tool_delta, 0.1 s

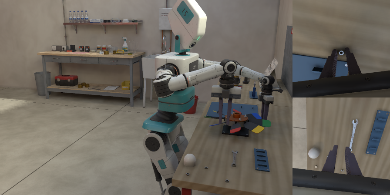R 363 464 1288, 0 100 0, 95 0 -32, 22. L 780 643 1830, 0 100 0, -1 0 -100, 25. Base. Camera 651, 0 26 97, 100 1 0

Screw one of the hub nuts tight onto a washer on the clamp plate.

R500500500 L499500500500501500475 B500500500
